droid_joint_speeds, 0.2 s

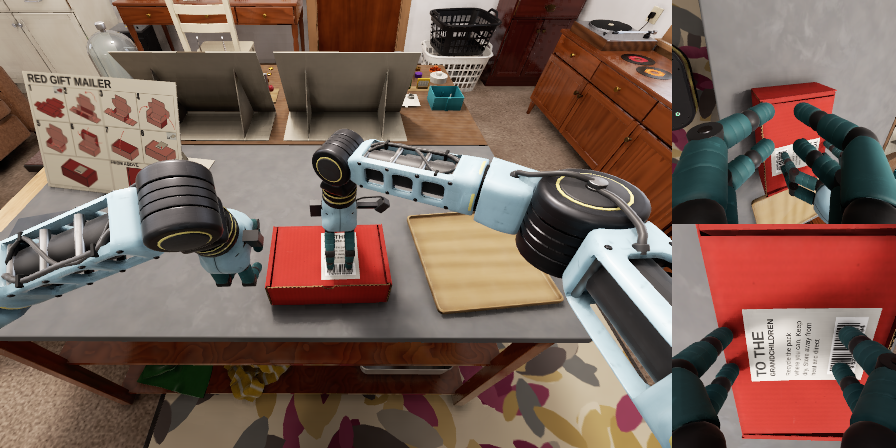R joints 84 9 -95 69 85 -81 -122, 525 -4 867, 3 0 -100, -100 -4 -3, 88, tips 19 -51 131, 19 54 131, -19 54 131, -19 -51 131. L joints 59 48 -58 136 57 -105 -105, 416 148 969, 40 1 -92, 92 3 40, 15, tips 19 16 131, 19 -16 131, -19 -16 131, -19 16 131. Torso joints 671. Base. Head 0 49. Camera 131 2 1374, 66 0 -75, 0 -100 0

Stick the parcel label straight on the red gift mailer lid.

[0.00, 0.04, -0.01, 0.11, -0.03, 0.02, 0.08, 0.40, 0.000, -0.009, -0.001, 0.000, 0.018, 0.001, 0.000, 0.021, 0.001, 0.000, -0.014, 0.000, 0.05, 0.04, -0.04, -0.02, 0.06, 0.05, 0.00, 0.87, 0.000, 0.000, 0.000, 0.000, 0.000, 0.000, 0.000, 0.000, 0.000, 0.000, 0.000, 0.000, 0.001, 0.000, 0.000, 0.00, 0.00, 0.00]
